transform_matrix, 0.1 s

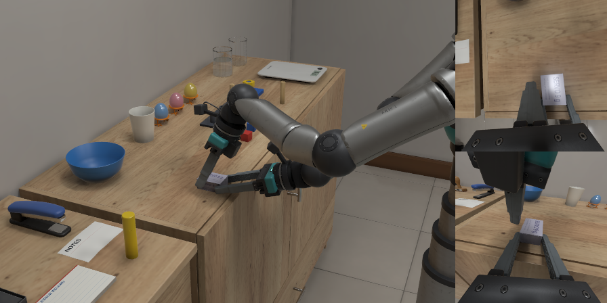R 540 157 14, 95 12 -29, 12 -99 0, 44. L 578 201 35, 39 15 -91, 0 -99 -17, 0. Camera 23 1262 706, 37 -81 -44, -91 -41 -1
right matrix: 0.291 0.123 0.949 0.540 0.034 -0.992 0.118 0.157 0.956 -0.003 -0.293 0.014; gripper: 0.044
left matrix: 0.919 0.003 0.394 0.578 -0.063 -0.986 0.155 0.201 0.389 -0.167 -0.906 0.035; gripper: 0.000

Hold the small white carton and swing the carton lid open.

right matrix: 0.291 0.123 0.949 0.541 0.034 -0.992 0.118 0.156 0.956 -0.002 -0.293 0.014; gripper: 0.037
